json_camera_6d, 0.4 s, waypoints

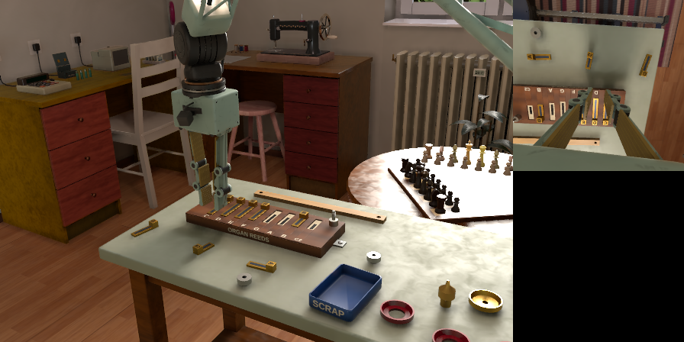R -98 55 1163, 4 92 39, -80 -20 56, 31. Base. Camera 1326, -4 -93 -37
{"arm": {"position": [-0.098, 0.055, 1.163], "rotation": [-0.595, 0.335, -0.730, -0.802, -0.202, 0.561], "gripper": 0.031}, "base": [0.000, 0.000, 0.000]}

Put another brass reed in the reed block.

{"arm": {"position": [-0.121, 0.101, 1.088], "rotation": [-0.662, 0.304, -0.685, -0.749, -0.220, 0.625], "gripper": 0.031}, "base": [0.000, 0.000, 0.000]}
